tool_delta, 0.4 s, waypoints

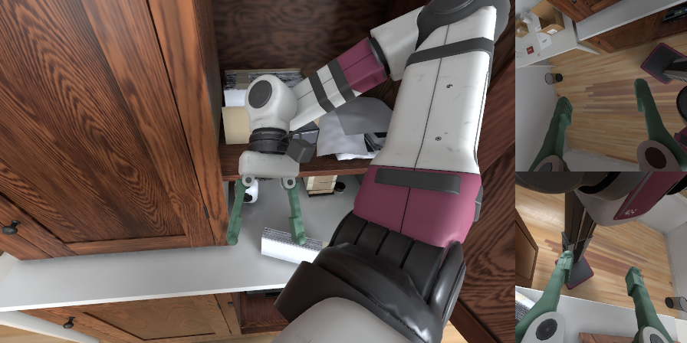R 13 295 166, -4 62 -78, -98 -18 -10, 85. L -338 110 -170, -34 90 28, 94 30 15, 100. Camera 682, 0 70 71, 100 0 0

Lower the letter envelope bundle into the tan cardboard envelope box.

R454485543456511520496 L500501499500500500500
